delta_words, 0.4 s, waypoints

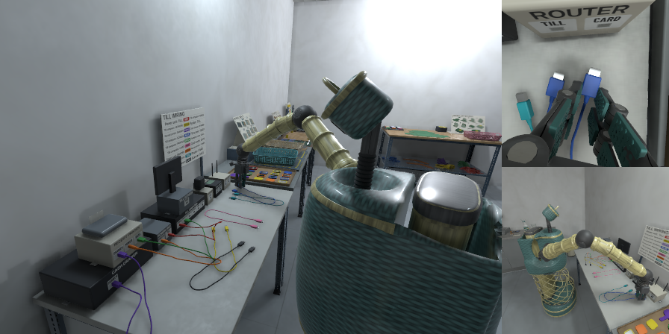R -53 634 1571, -7 99 7, 64 -1 77, 20. Base. Camera 1474, 1 31 95, 100 -2 0

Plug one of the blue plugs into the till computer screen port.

R left 13 up 129 near 78 ccw 3 close 20 B500500500
